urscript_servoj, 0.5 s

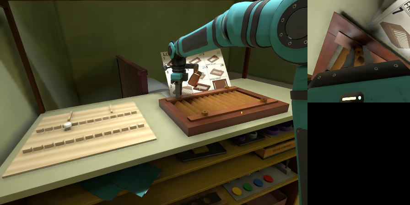R joints -14 11 90 0 78 132, 751 174 63, 0 0 -100, 89 -47 0, 25. Base. Camera -43 322 346, 93 -2 -37, -4 -100 -7
servoj([-0.2470, 0.1976, 1.5710, -0.0008, 1.3658, 2.3021])
rq_move(197)
set_base([0.000, 0.000, 0.0000])

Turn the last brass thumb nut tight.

servoj([-0.2464, 0.1994, 1.5683, 0.0037, 1.3729, 2.7083])
rq_move(220)
set_base([0.000, 0.000, 0.0003])
